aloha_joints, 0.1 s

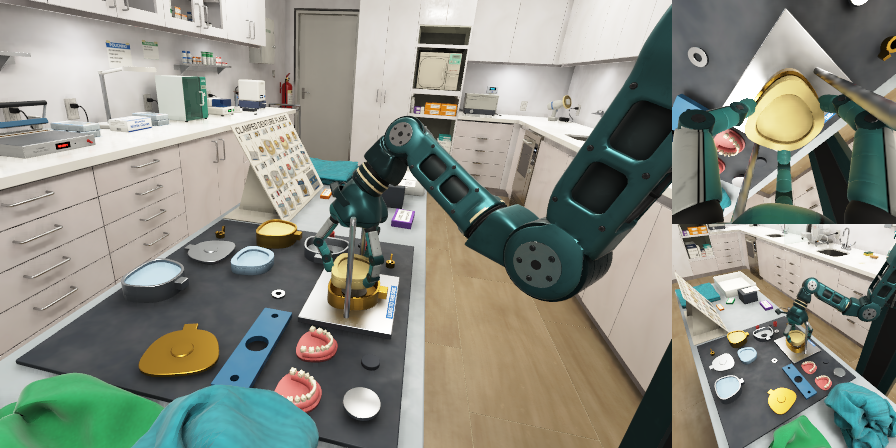R joints 48 9 108 29 -89 136, 378 -251 962, 0 -2 -100, -100 -6 0, 80, tips 0 -44 152, 45 26 152, -41 24 152. Torso joints 800. Base. Camera 362 345 1287, 8 -92 -38, -99 -11 5
[0.835, 0.160, 1.890, 0.512, -1.555, 2.366, 0.54, 0.000, -0.044, 0.152, 0.045, 0.026, 0.152, -0.041, 0.024, 0.152, 0.800, 0.000, 0.000, 0.000]

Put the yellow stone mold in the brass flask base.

[0.833, 0.156, 1.891, 0.511, -1.550, 2.366, 0.44, 0.000, -0.011, 0.141, 0.001, 0.002, 0.135, 0.003, 0.001, 0.133, 0.800, 0.000, 0.000, 0.000]
